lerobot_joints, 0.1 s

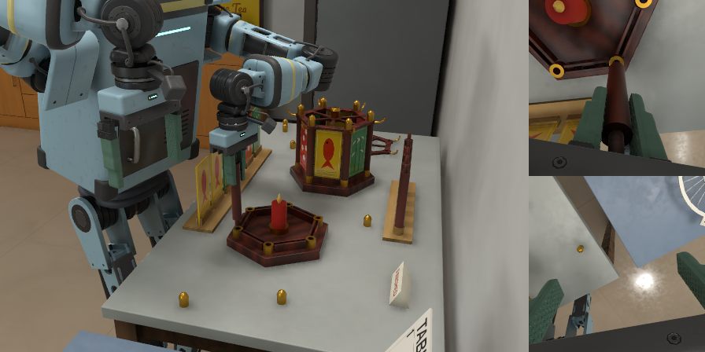R joints -18 128 27 105 121 -77 29, 412 -381 372, 0 0 -100, 0 -100 0, 110. L joints 85 13 -89 116 76 -95 99, 300 -4 178, 2 1 -100, -5 -100 -1, 21. Torso joints 509. Base. Camera 956 -905 690, -49 76 -42, 84 54 0
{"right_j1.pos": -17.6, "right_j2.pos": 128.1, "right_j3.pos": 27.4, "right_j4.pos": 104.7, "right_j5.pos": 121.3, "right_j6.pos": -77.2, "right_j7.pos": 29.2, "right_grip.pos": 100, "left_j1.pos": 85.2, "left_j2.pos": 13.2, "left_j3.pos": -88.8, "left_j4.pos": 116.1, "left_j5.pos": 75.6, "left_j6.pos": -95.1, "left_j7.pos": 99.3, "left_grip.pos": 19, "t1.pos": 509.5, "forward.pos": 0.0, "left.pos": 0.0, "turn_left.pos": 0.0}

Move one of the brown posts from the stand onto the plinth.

{"right_j1.pos": -17.6, "right_j2.pos": 128.1, "right_j3.pos": 27.4, "right_j4.pos": 104.7, "right_j5.pos": 121.3, "right_j6.pos": -77.2, "right_j7.pos": 29.2, "right_grip.pos": 100, "left_j1.pos": 84.8, "left_j2.pos": 13.6, "left_j3.pos": -88.8, "left_j4.pos": 115.6, "left_j5.pos": 75.5, "left_j6.pos": -94.7, "left_j7.pos": 99.0, "left_grip.pos": 0, "t1.pos": 509.5, "forward.pos": 0.1, "left.pos": -0.1, "turn_left.pos": 0.0}
